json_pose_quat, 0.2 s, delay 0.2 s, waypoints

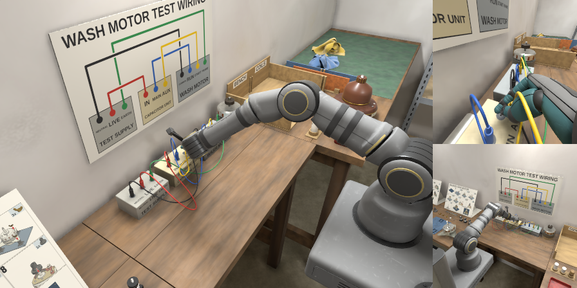R 693 -33 85, 68 0 -74, 1 -100 0, 0, tips 8 40 101, 16 31 100, 6 39 51. Base. Camera 109 621 742, 46 -66 -60, -83 -56 0
{"arm": {"position": [0.693, -0.033, 0.085], "rotation": [0.001, 0.932, 0.003, 0.363], "gripper": 0.000, "thumb": [0.008, 0.040, 0.101], "index": [0.016, 0.031, 0.100], "middle": [0.006, 0.039, 0.051]}, "base": [0.000, 0.000, 0.000]}

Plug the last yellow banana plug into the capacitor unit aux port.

{"arm": {"position": [0.674, -0.032, 0.131], "rotation": [0.003, 0.934, 0.000, 0.357], "thumb": [0.014, 0.044, 0.100], "index": [0.016, 0.033, 0.100], "middle": [0.006, 0.037, 0.054]}, "base": [0.000, -0.001, 0.000]}
